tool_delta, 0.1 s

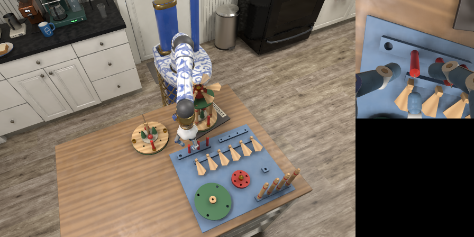R -26 922 562, 1 100 0, 99 -1 16, 37, tips 0 -27 147, 23 13 146, -23 13 146. Base. Camera 1033, -7 79 61, 100 8 0

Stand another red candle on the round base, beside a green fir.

R500500505500500500495t500504500i497498500m503498500 B500500500
